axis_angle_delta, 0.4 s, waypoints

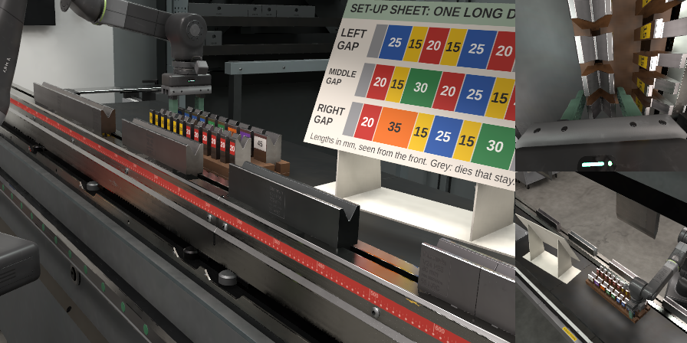R 522 -253 44, 0 0 -100, -90 44 0, 55. Base. Camera -744 -1184 339, 84 48 -25, 50 -86 3

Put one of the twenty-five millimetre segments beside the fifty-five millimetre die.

position: 0.1 0.0 0.0; gripper: 1.5
